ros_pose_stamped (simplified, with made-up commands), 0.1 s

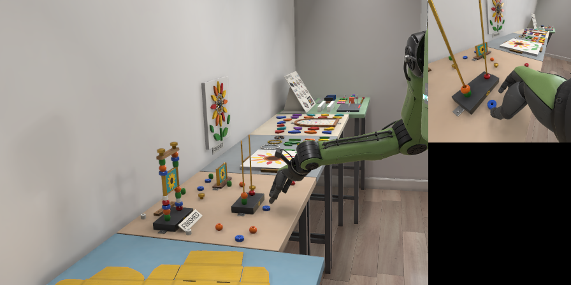R 445 -499 48, 50 2 -86, 3 -100 0, 26, tips 15 18 125, 15 76 126, 7 44 75, -10 40 66. Base. Camera 401 894 554, 15 -96 -22, -99 -14 -6
pose: {position: {x: 0.4450, y: -0.4991, z: 0.0477}, orientation: {x: -0.966, y: -0.016, z: -0.260, w: 0.004}}
gripper: {position: 0.0262}
thumb: {thumb_x: 0.0149, thumb_y: 0.0184, thumb_z: 0.1247}
index: {index_x: 0.0149, index_y: 0.0755, index_z: 0.1256}
middle: {middle_x: 0.0065, middle_y: 0.0438, middle_z: 0.0748}
ring: {ring_x: -0.0101, ring_y: 0.0399, ring_z: 0.0660}
base: {forward: 0.0000, left: 0.0000, turn_left: 0.000}

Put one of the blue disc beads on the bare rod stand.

pose: {position: {x: 0.4594, y: -0.5003, z: 0.0326}, orientation: {x: -0.965, y: -0.043, z: -0.259, w: 0.012}}
gripper: {position: 0.0201}
thumb: {thumb_x: 0.0149, thumb_y: 0.0233, thumb_z: 0.1247}
index: {index_x: 0.0150, index_y: 0.0702, index_z: 0.1256}
middle: {middle_x: 0.0065, middle_y: 0.0437, middle_z: 0.0748}
ring: {ring_x: -0.0102, ring_y: 0.0399, ring_z: 0.0661}
